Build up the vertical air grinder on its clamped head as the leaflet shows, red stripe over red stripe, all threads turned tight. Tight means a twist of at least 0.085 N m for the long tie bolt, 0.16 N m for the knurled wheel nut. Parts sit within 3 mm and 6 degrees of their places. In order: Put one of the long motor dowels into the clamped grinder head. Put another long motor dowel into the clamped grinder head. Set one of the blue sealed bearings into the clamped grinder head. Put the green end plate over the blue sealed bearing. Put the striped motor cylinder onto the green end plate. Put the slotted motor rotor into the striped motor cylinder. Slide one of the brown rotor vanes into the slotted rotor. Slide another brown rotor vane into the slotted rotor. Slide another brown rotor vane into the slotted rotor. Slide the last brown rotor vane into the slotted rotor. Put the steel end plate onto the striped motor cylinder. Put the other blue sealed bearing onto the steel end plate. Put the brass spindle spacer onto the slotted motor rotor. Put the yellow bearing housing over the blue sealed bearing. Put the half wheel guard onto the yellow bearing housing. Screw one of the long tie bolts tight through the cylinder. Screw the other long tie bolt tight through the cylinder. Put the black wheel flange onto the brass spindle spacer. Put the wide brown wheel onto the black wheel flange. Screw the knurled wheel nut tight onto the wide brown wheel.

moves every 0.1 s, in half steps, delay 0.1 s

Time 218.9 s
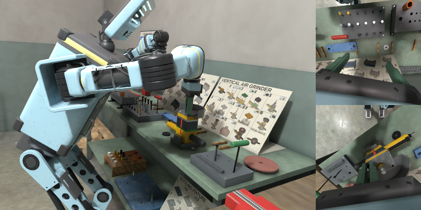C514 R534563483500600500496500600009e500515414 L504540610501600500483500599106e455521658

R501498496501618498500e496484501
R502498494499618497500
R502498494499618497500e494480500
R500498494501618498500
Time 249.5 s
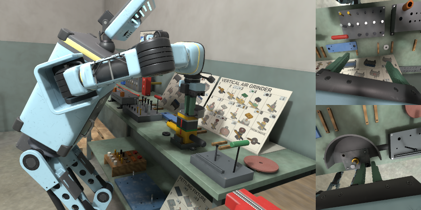C514 R535563482500600500550500413015e498507415 L504540610501600500483500599106e455521658

R501500496501544498500
R501500496501546498500e494486500
R501500496498546499500
R501500496498544499500
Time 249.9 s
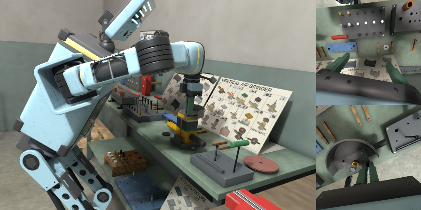C514 R535564483500600501522501403008e498505415 L504540610501600500483500599106e455521658

R501500496498534499500
R500500500500484500500
hold
hold
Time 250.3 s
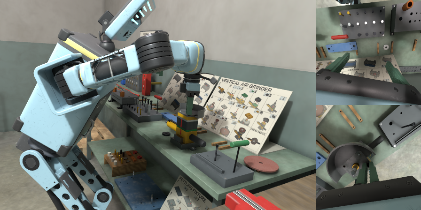C514 R535564483500600500509500400008e497505416 L504540610501600500483500599106e455521658

hold
R501500498
R501500498500512500500
R501500498500534500500
R501500498500550500500
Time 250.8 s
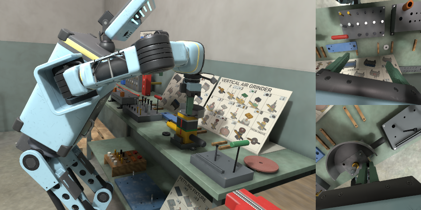C514 R535564483500600500511500401008e497505416 L504540610501600500483500599106e455521658

R501500498500554500500
R501500498498542499500e496486505
R501500498498522499500
hold
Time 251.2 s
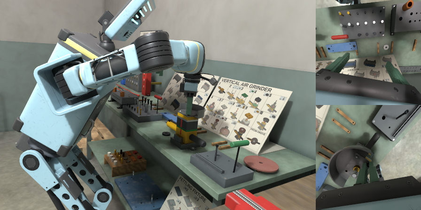C514 R535564483499600501477501403008e497503416 L504540610501600500483500599106e455521658

hold
R501500498500500500511
hold
hold
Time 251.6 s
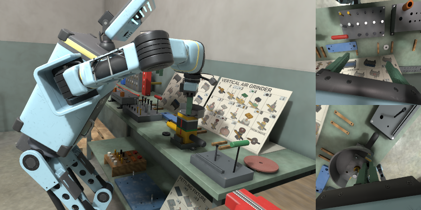C514 R535564483499600501474500403013e497503416 L504540610501600500483500599106e455521658

hold
hold
hold
hold
R503472497
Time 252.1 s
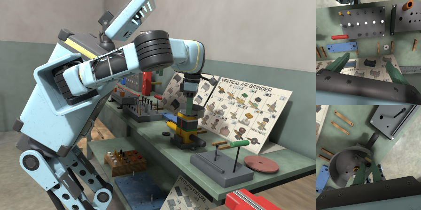C514 R535564482499600500474500403019e497503416 L504540610501600500483500599106e455521658

R506448489500496500500
R509450480500472500500
R512468473500444500500
R515484471500432500500
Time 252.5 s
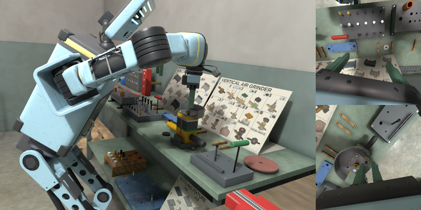C514 R536555479500600500489500401019e495501415 L504540610501600500483500599106e455521658

R514496473499430502503
R515500476499428502500e498514487
R513500475500428500500e498510489
R513500477500428500500e497512486
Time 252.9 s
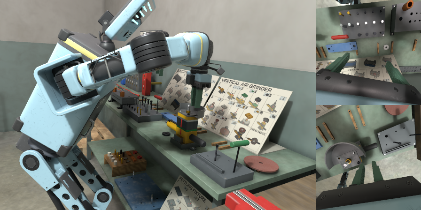C514 R540554474499600500541501409022e495504412 L504540610501600500483500599106e455521658

R513502475500430500500e500514489
R513500475500430500500e498512489
R511500474500428500500
R511500476500428500500
